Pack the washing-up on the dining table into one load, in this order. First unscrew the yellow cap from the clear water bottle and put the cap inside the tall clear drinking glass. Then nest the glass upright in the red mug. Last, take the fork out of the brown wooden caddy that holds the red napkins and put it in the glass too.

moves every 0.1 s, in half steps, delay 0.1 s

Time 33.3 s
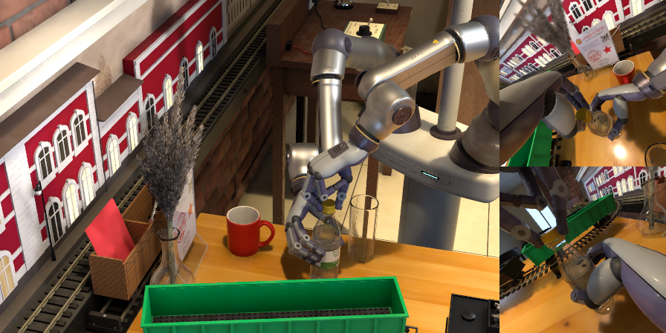C530 R535750583558548434424501435048t515518636i525581638m505584638r485586634 L534723584500600501596500529019t502469635i524436637m505432637r489472570

Ri499473492r498492499 L501498496498468499500
Rt504549482i499473492r498492498 L501498496498468499500
Ri499473492r498491498 L501498496501464498500
Rt505549482i499473492r498491498 L501498496501454498500
Rt506550482i499473492r498492499 L500498496499444497500
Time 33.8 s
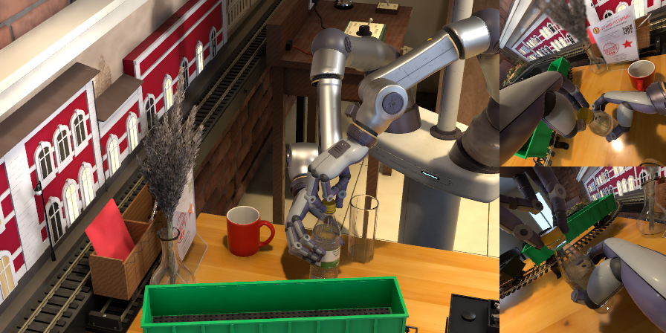C530 R536750583558548434425501434048t515518636i525581638m506584638r485586634 L534723584499600501584500554018t502469635i524436637m505433637r489472570

Ri499473492r498492499 L501498498499436497500
Ri499473492r497492499 L500500500498428499500t522450472i498530486m500521487
Ri499473492r498492499 L497502501500422500500t507452474i497535483m500514491
Ri499473492r498492499 L496500500501422498500t498455477i497537482m500505497
Ri499472492r498492498 L497500501501420498500t494458479i497537483m500502499
